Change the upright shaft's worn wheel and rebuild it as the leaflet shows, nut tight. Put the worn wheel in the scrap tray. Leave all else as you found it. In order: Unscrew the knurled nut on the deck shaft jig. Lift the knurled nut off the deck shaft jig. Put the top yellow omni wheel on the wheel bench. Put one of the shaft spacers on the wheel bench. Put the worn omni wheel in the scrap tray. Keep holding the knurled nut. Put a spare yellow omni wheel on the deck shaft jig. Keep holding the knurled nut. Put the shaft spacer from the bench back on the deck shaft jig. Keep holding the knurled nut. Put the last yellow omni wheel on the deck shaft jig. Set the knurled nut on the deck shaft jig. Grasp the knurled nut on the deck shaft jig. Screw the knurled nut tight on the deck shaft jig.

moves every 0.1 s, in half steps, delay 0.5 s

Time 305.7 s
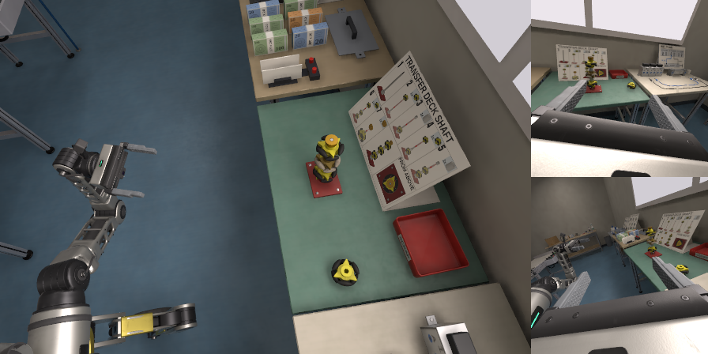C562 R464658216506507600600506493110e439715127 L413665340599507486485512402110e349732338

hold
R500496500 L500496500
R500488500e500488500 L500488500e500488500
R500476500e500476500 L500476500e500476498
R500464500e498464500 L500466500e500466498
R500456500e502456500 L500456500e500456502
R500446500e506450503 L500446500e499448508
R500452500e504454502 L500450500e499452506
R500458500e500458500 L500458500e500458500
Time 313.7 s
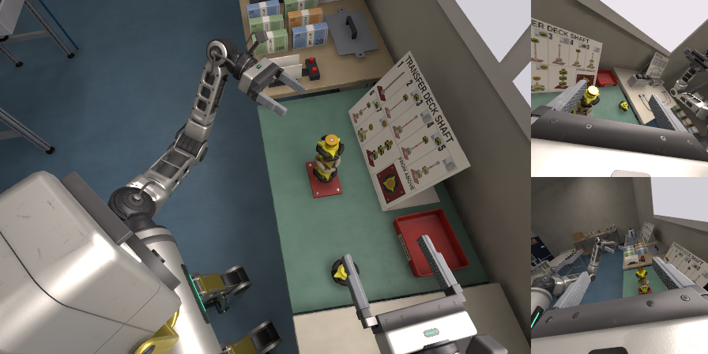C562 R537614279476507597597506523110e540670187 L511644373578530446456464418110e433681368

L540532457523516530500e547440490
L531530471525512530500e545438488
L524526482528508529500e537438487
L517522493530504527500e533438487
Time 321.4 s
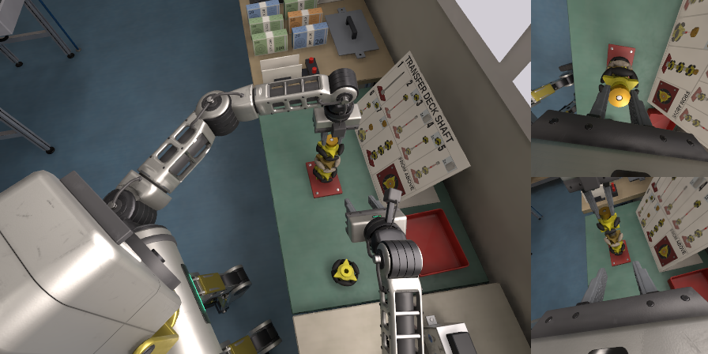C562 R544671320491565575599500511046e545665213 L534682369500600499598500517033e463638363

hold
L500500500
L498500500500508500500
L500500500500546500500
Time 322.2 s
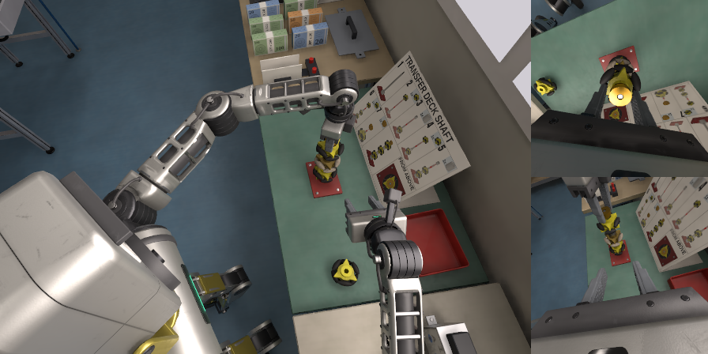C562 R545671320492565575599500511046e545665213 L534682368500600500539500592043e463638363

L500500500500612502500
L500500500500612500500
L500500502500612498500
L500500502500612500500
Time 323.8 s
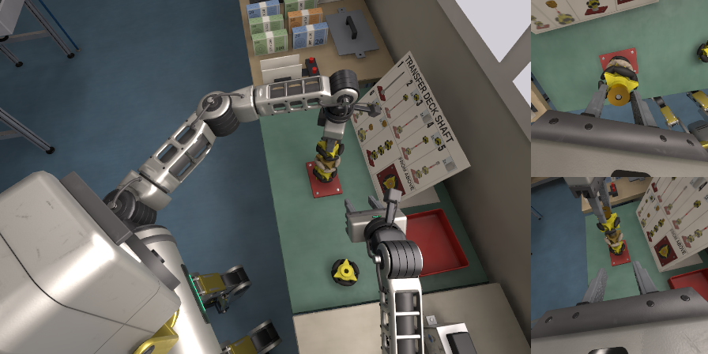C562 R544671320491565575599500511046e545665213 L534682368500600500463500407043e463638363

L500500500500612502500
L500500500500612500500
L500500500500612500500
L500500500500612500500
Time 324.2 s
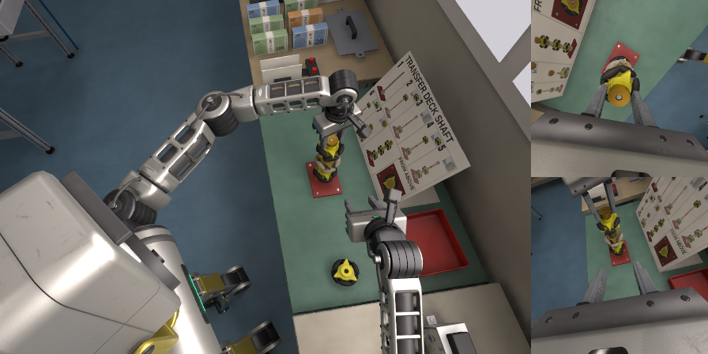C562 R544671320491565575599500511046e545665213 L534682368500600501406501465043e463638363

L500500500500604500500
L500500500500566500500
hold
L500500500500504500500
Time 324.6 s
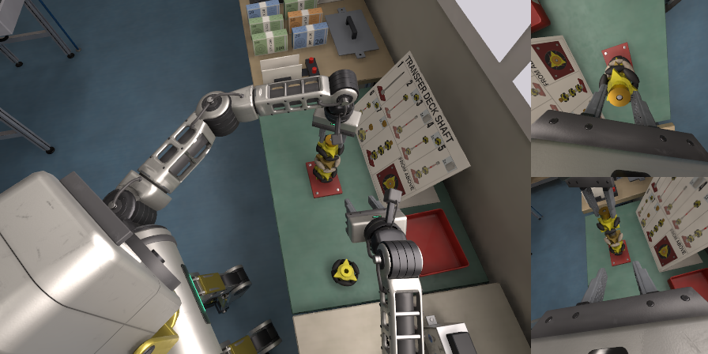C562 R545671320491565575599500511046e545665213 L534682368500600500411500546043e463638363

L500500500500500500482
hold
hold
hold
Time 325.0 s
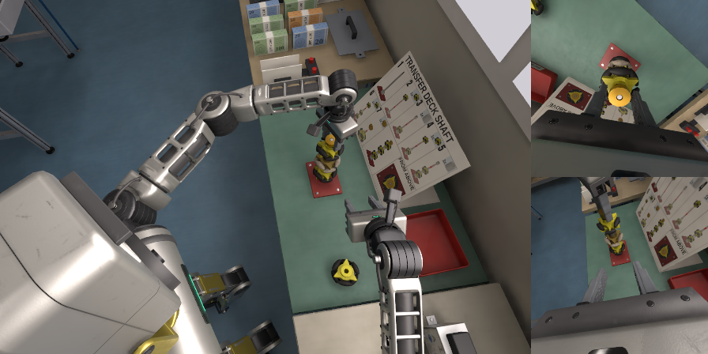C562 R544671320491565575599500511046e545665213 L534682368501600500453500588043e462638364

hold
hold
L500500498500454500500
L500500498500408500500
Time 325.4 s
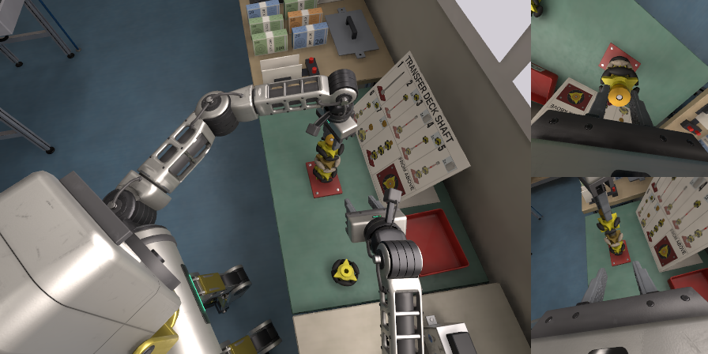C562 R544671320491565575599500511046e545665213 L534682368501600500453500588035e462638364

L500500498500390500500
L500500498500388500500
L500500500500388500500
L500500500500388500500
L500500500500388500500
L500500500500388500500
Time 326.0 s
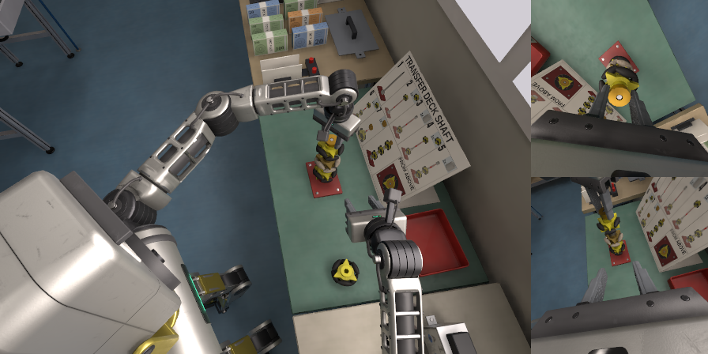C562 R544671320491565575599500511046e545665213 L534682368501600501420500560035e462638364

L500500500500388500500
L500500500500388500500
L498500498500388500500
L498500498500388500500
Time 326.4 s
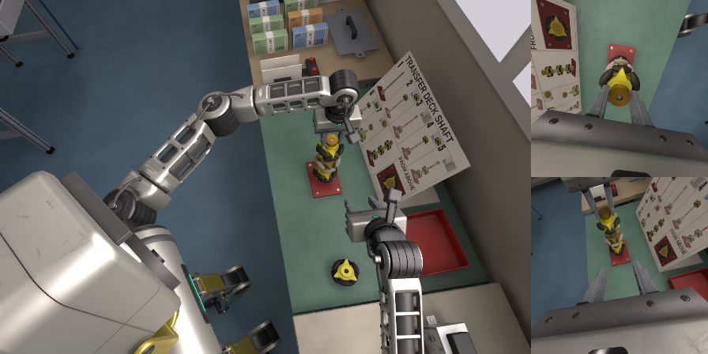C562 R545671320492565575599500511046e545665213 L534682368500600501402500482035e463638363

L498500498500388500500
L498500498500388500500
L498500498500388500500
L498500498500388500500
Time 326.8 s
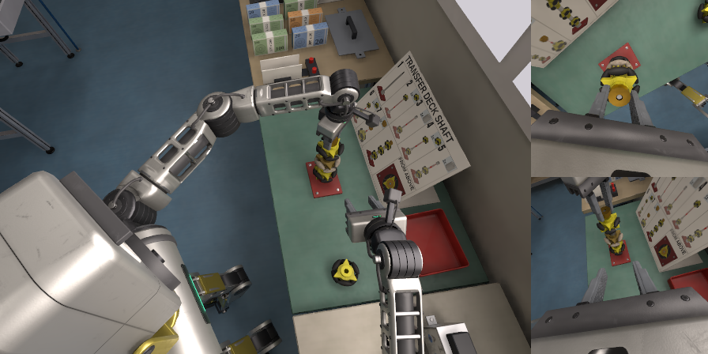C562 R545671320491565575599500511046e545665213 L534682368500600500446500416035e463638363

L498500498500388500500
L498500498500388500500
L498500498500388500500e498492502
L498500498500388500500
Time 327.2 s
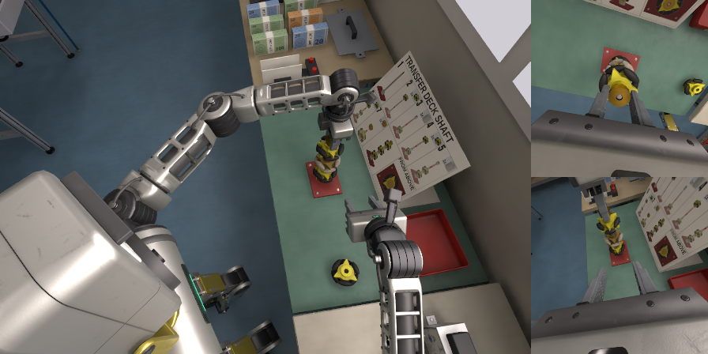C562 R545671320491565575599500511046e545665213 L534682369500600500526500403035e463639363

L498500496500388500500
L500500496500388500500
L500500496500388500500
L500500496500388500500
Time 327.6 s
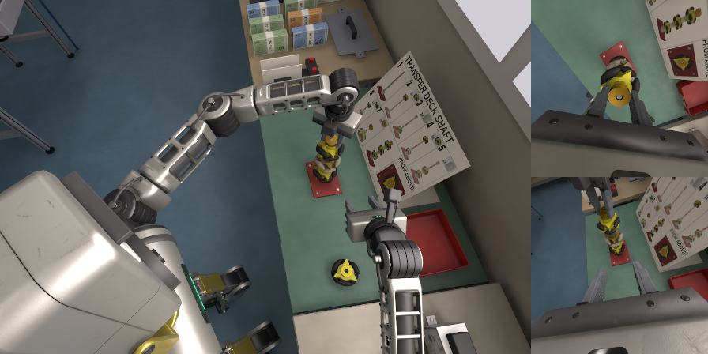C562 R545671320491565575599500511046e545665213 L534682369500600499589500454035e463639363

L500500498500388500500
L500500498500396500510
L500500498500434500508
hold
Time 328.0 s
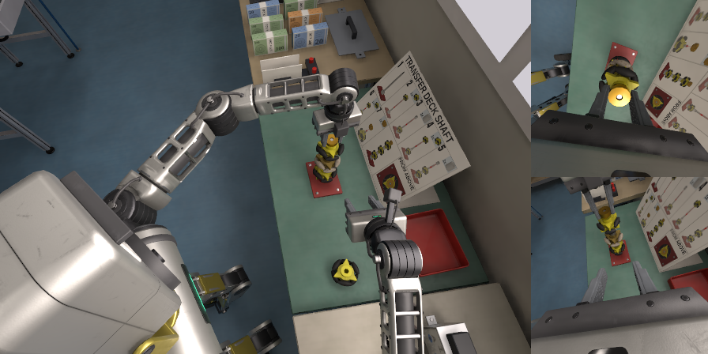C562 R544671320491565575599500511046e545666213 L534681369500600500594500535035e463638363

L500500500500496500500
L500500500500508500500
L500500500500546500500
L500500500500588500500
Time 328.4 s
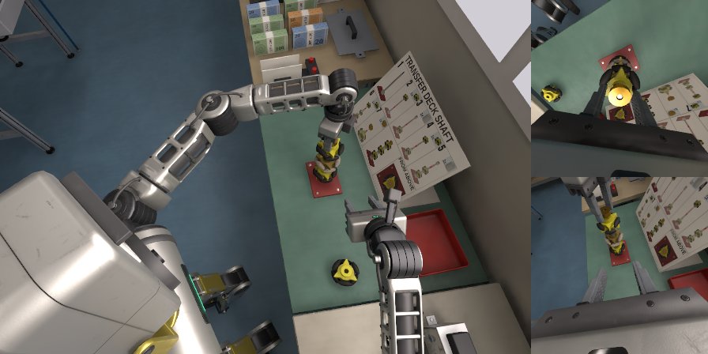C562 R544671320492565575599500511046e545665213 L534681368501600500543500590045e462638363

L500500500500608502500
L500500500500612502500
L500500500500612500500
L500500500500612498500
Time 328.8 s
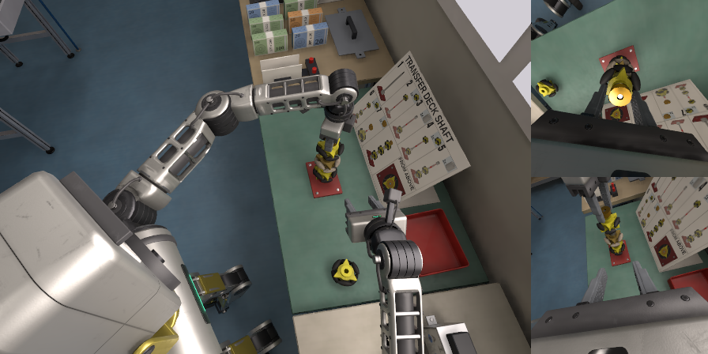C562 R544671320492565575599500511046e545665213 L534681368501600500545500589043e463638363

L500500500500612500500
L500500500500612500500
L500500500500612500500
L500500502500612500500
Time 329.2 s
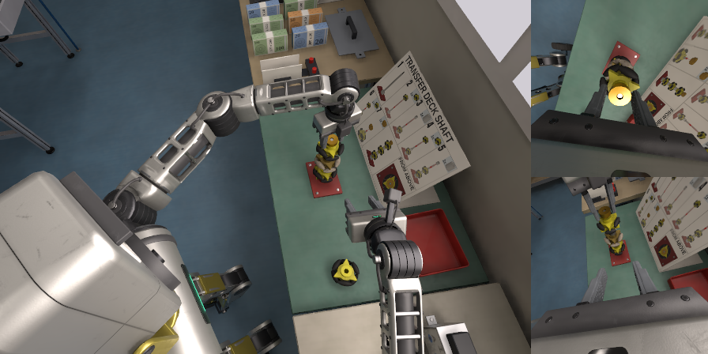C562 R545671320491565575599500511046e545665213 L534681368499600499595501532043e463638363

L500500500500612500500
L500500500500612500500
L500500500500612500500
L500500500500612500500
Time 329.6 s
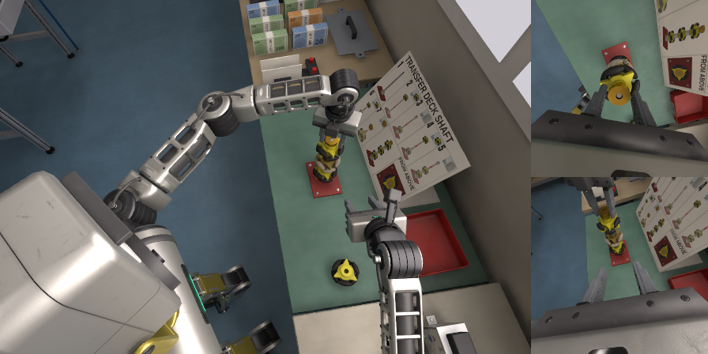C562 R545671320491565575599500511046e545665213 L534681368500600500587500451043e463638363

L500500500500612500500
L500500500500612500500
L500500500500612500500
L500500500500612500500
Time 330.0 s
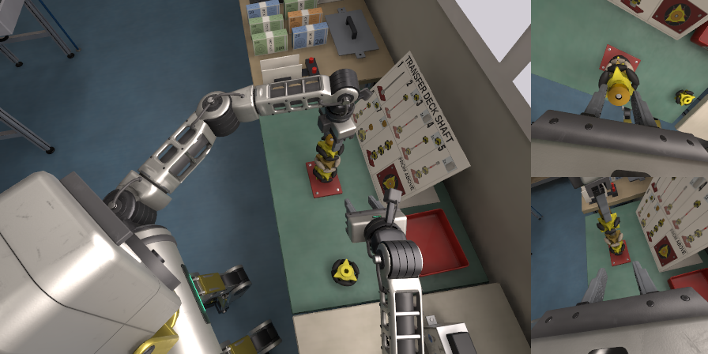C562 R545671320491565575599500511046e545665213 L534681368500600500523500403043e463638363

L500500502500612500500
L500500502500612500500
L500500500500612502500
L500500498500612502500
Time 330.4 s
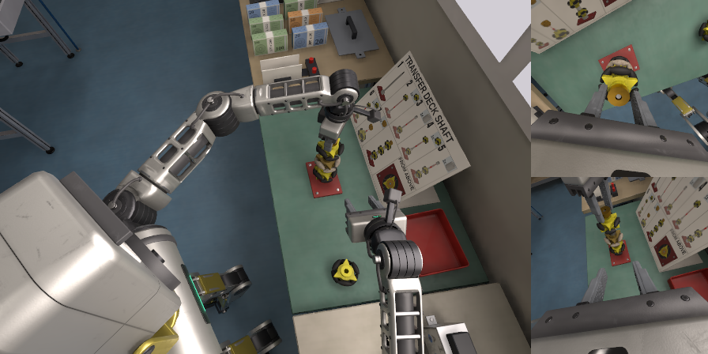C562 R544671320491565575599500511046e545665213 L534681368500600501444500417043e463638363

L500500500500612500500
L500500500500612500500
L500500500500612500500
L500500500500604500500
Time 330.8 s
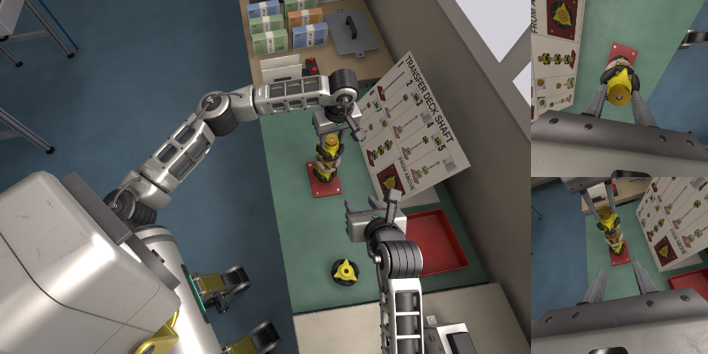C562 R544671320491565575599500511046e545665213 L534681368501600501401501486043e463638363

L500500500500566500500
hold
L500500500500504500500
L500500500500500500482
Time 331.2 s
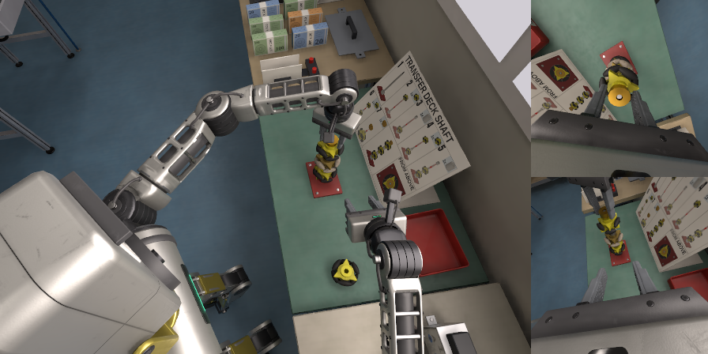C562 R544671320492565575599500511046e545665213 L534681368500600500423500563043e463638363

hold
hold
hold
hold
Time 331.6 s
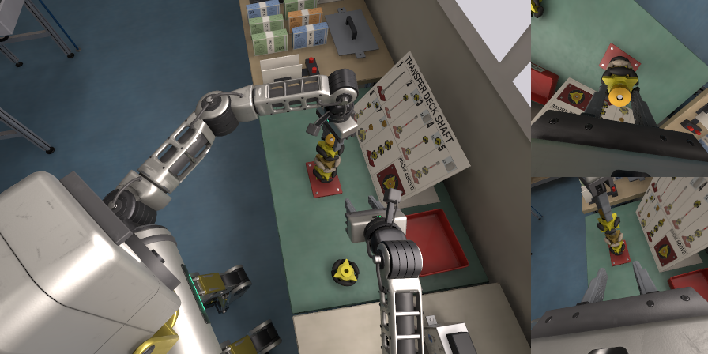C562 R544671320491565575599500511046e545665213 L534681368501600500453500588043e462638364

hold
L500500498500454500500
L500500498500408500500
L500500498500390500500
L500500500500388500500
L500500500500388500500
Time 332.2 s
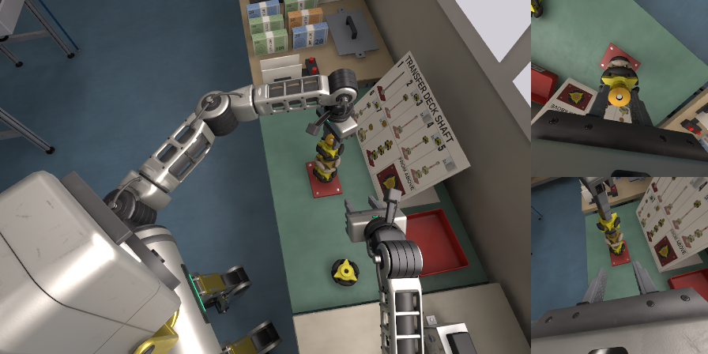C562 R544671320491565575599500511046e545665213 L534681368501600500453500588035e462638364

L500500500500388500500
L500500500500388500500
L500500500500386500500
L500500500500386500500
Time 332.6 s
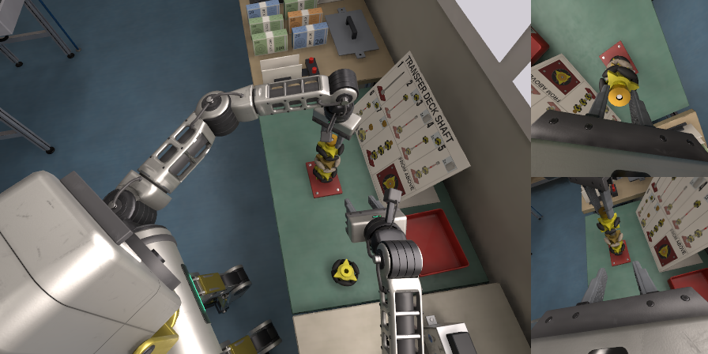C562 R545671320491565575599500511046e545665213 L534681368500600501415500552035e463638363

L500500500500388500500
L498500500500388500500
L498500498500388500500
L498500498500388500500
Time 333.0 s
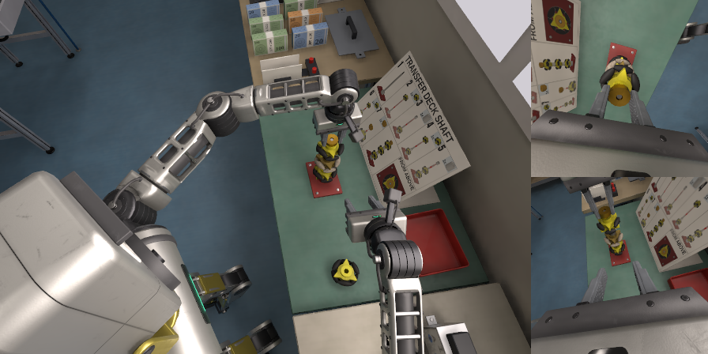C562 R545671320492565575599500511046e545665213 L534681368500600501404500473035e463638363

L498500498500388500500
L498500498500388500500
L498500498500388500500
L498500498500388500500
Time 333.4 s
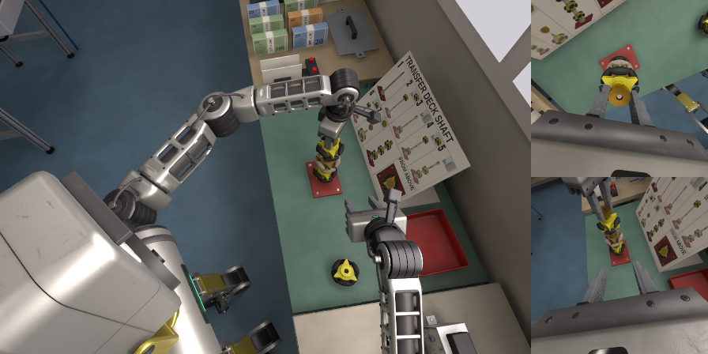C562 R545671320491565575599500511046e545665213 L534681368500600500456500410035e463638363

L498500498500388500500e498492502
L498500498500388500500
L498500498500388500500
L498500496500388502500
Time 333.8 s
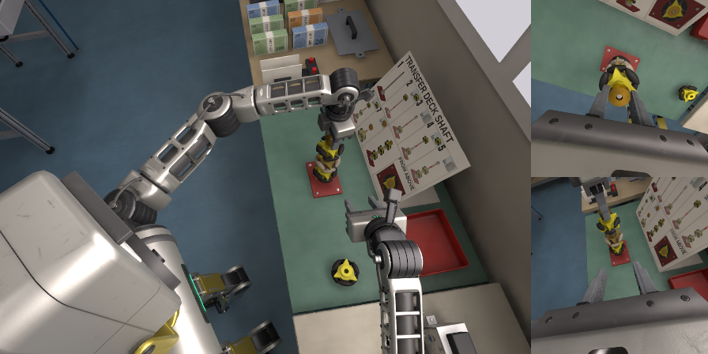C562 R545671320491565575599500511046e545665213 L534681369500600500536500407035e463639363

L500500496500388500500
L500500496500388500500
L500500496500388500500
L500500496500388500500
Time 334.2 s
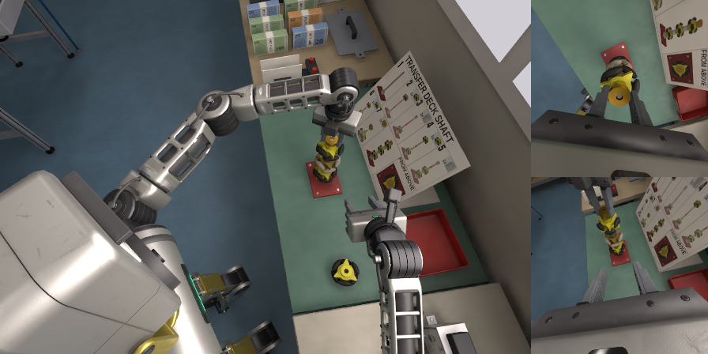C562 R545671320491565575599500511046e545665213 L534681369500600500593500464035e463638363

L500500498500396500510
L500500498500434500508
L500500498
hold
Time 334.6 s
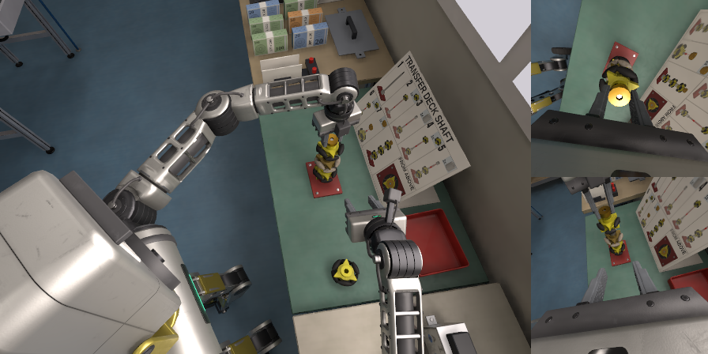C562 R544671320491565575599500511046e545665213 L534681369500600500590500544035e463638363

L500500500500508500500
L500500500500546500500
L500500500500588500500
L500500500498608500500
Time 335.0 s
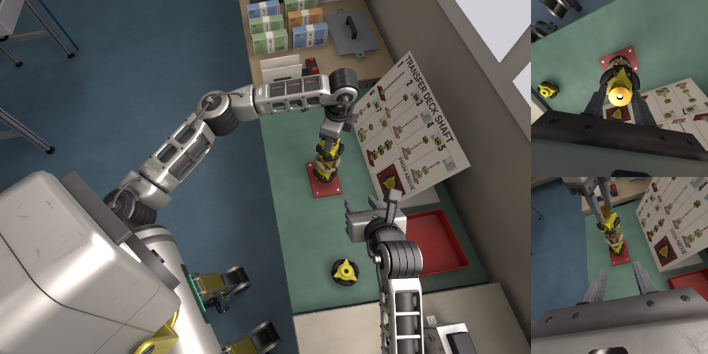C562 R545671320492565575599500511046e545665213 L534681368500600500541500591043e463638363

L500500500500612500500
L500500500500612500500
L500500500500612500500
L500500500500612500500
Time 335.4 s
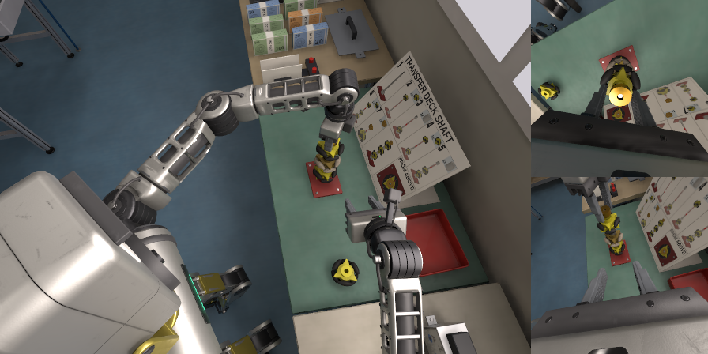C562 R545671320492565575599500511046e545665213 L534681368500600500551500586043e463638363

L500500500500612500500
L500500500500612500500
L500500500500612500500
L500500500500612500500
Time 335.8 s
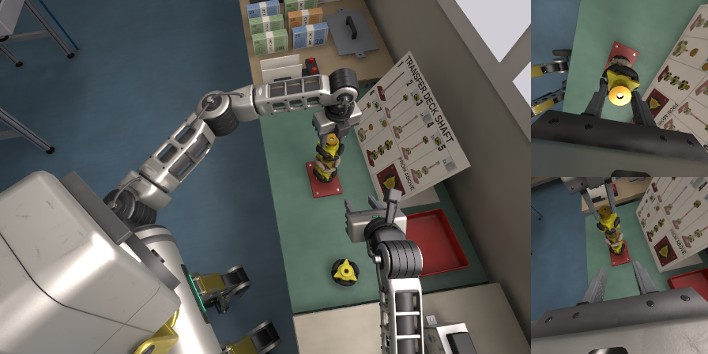C562 R544671320492565575599500511046e545665213 L534681368500600500598500522043e463638363

L500500500500612500500
L500500502500612500500
L500500502500612500500
L500500500500612500500
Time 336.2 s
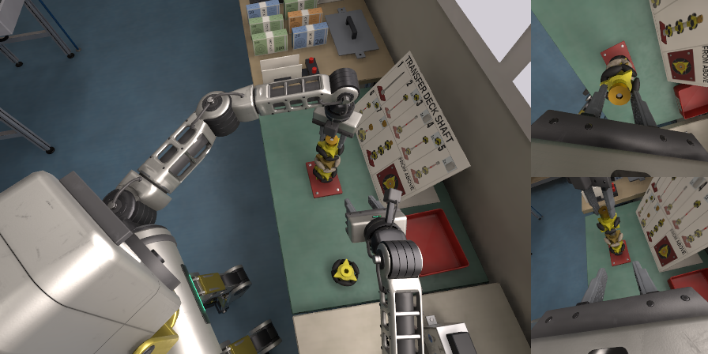C562 R544671320492565575599500511046e545665213 L534681368500600500582500443043e463638363

L500500500500612500500
L500500500500612500500
L500500500500612500500
L500500500500612500500
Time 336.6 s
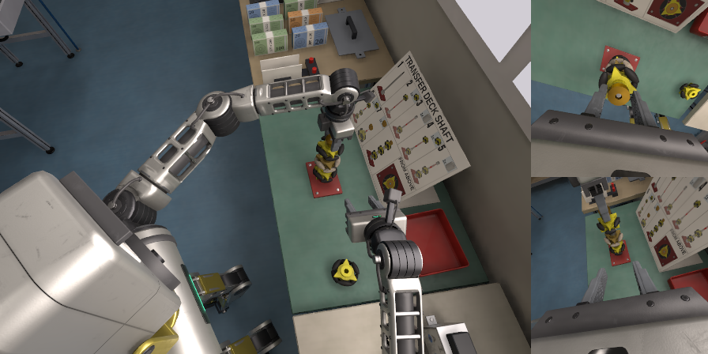C562 R544671320491565575599500511046e545665213 L534681368500600500513500401043e463638363

L500500500500612500500
L500500500500612500500
L500500500500612500500
L500500500500612502500
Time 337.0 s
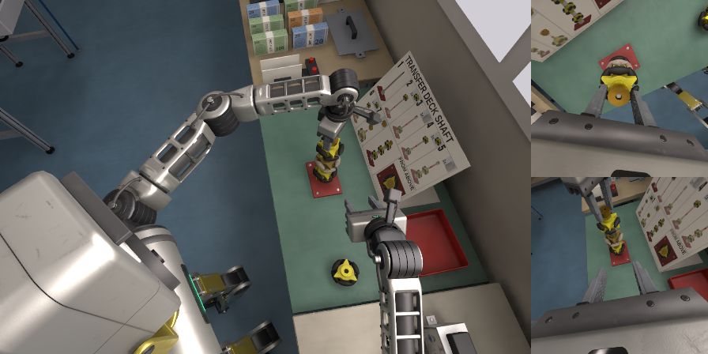C562 R544671320491565575599500511046e545665213 L534681368500600501436500423043e463638363

L500500500500612502500
L502500500500612500500
L500500500500604500500
L500500500500566500500
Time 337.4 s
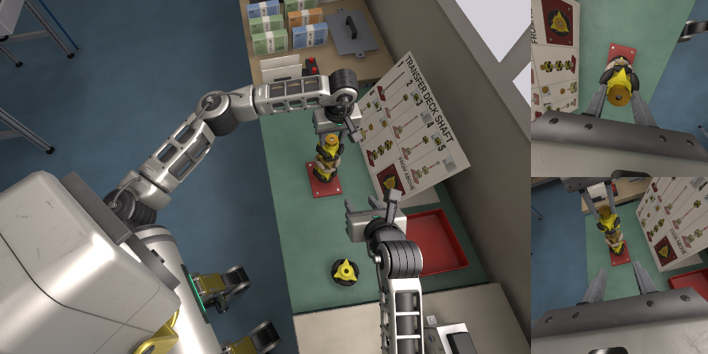C562 R544671320491565575599500511046e545665213 L534681368500600501400501496043e463638363

hold
L500500500500504500500
L500500500500500500482
hold
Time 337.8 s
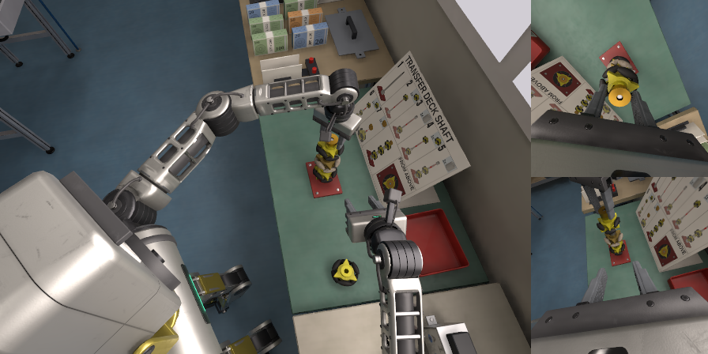C562 R545671320491565575599500511046e545665213 L534681368500600500430500571043e463638363

hold
hold
hold
hold
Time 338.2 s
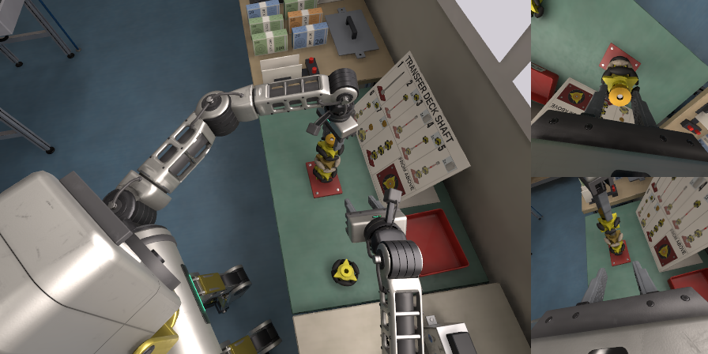C562 R544671320491565575599500511046e545665213 L534681368501600500453500588043e463638363

L500500498500454500500
L500500498500408500500
L500500498500390500500
L500500498500388500500
L500500498500388500500
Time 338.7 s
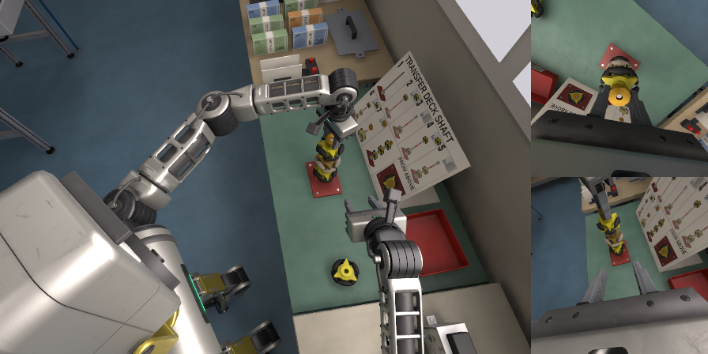C562 R544671320492565575599500511046e545665213 L534681368501600500453500588033e463638363

L500500500500388500500
L500500500500388500500
L500500500500388500500
L500500500500388500500
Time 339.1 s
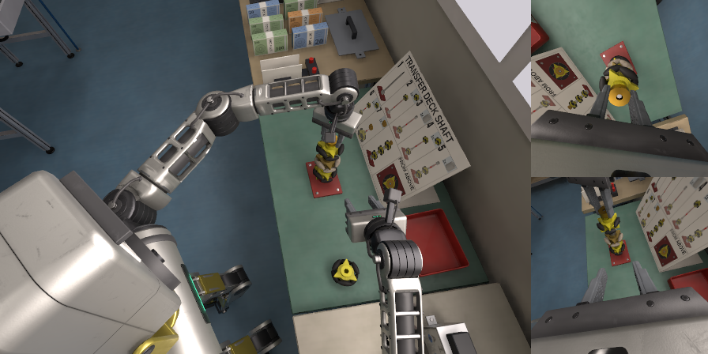C562 R544671320491565575599500511046e545665213 L534681368500600500410500543033e463638363

L500500498500388500500
L498500498500386500500
L498500498500388500500
L498500498500388500500
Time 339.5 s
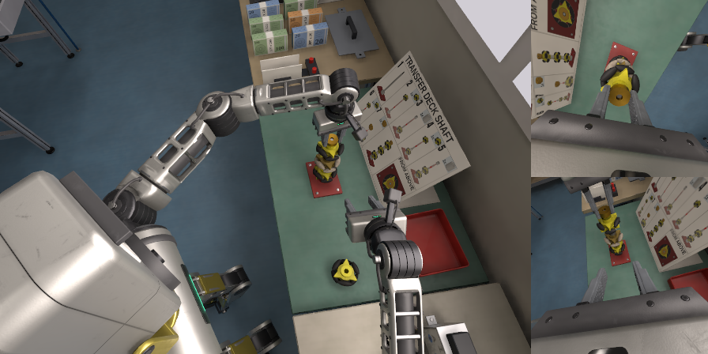C562 R545671320492565575599500511046e545665213 L534681368500600500407500463033e463638363

L498500498500388500500
L498500498500388500500
L498500498500388500500
L498500498500388500500
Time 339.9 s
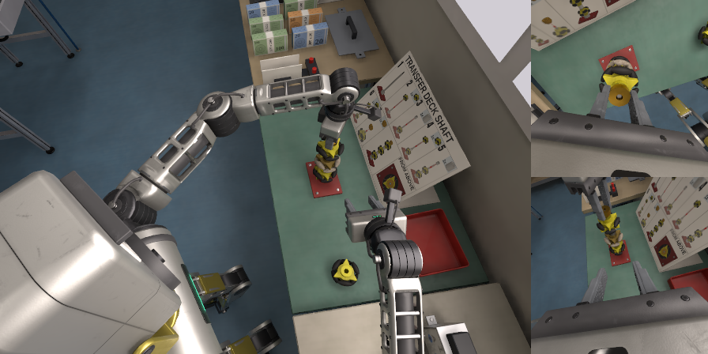C562 R545671320491565575599500511046e545665213 L534681368500600500465500406033e463638363

L498500498500388500500
L498500498500388500500e498492502
L498500498500388500500
L498500498500388500500
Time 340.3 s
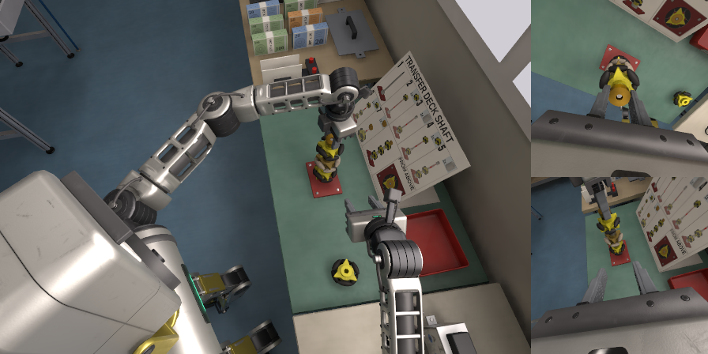C562 R545671320491565575599500511046e545665213 L534681369500600500545500411033e463638363

L500500498500388500500
L500500496500388500500
L500500496500388500500
L500500498500388500500
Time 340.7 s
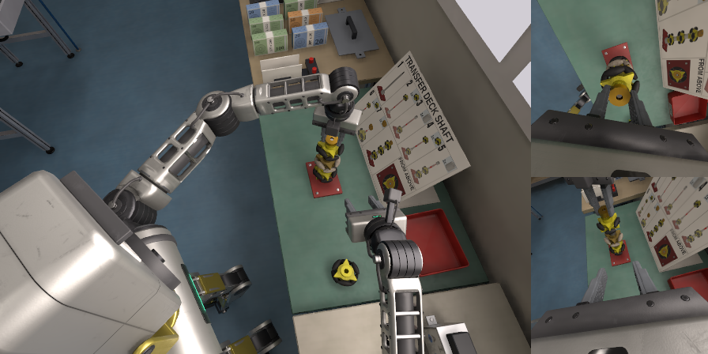C562 R545671320491565575599500511046e545665213 L534681369500600499596500473033e463638363

L500500498500396500510
L500500498500434500500
L500500498500474500500
hold
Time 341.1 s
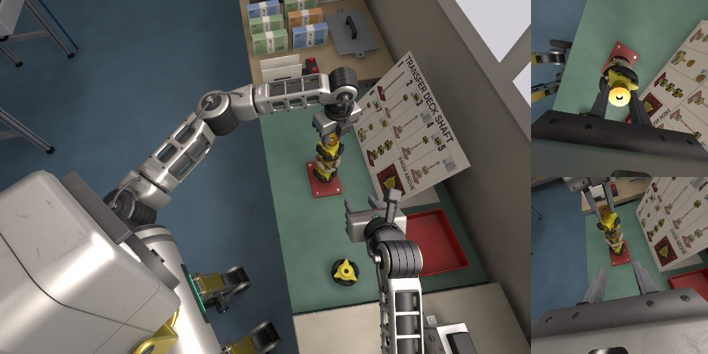C562 R544671320491565575599500511046e545665213 L534681369500600500585500553033e463637363

L500500502500508500500
L500500502500548500500
L500500500500588502500
L500500500500608502500
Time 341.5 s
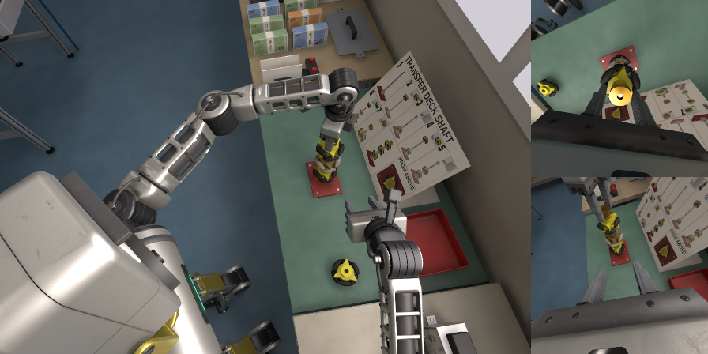C562 R545671320492565575599500511046e545665213 L534681368501600500540500592043e463638363

L500500500500612500500
L500500500500612500500
L500500500500612500500
L500500500500612500500
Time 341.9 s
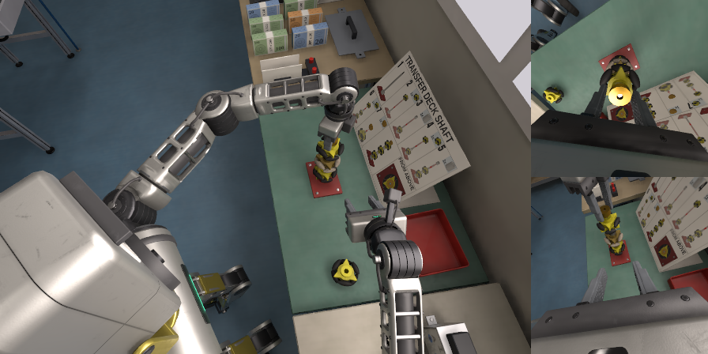C562 R544671320492565575599500511046e545665213 L534681368501600500559500581043e463638363

L500500500500612500500
L500500500500612500500
L500500500500612500500
L500500500500612500500
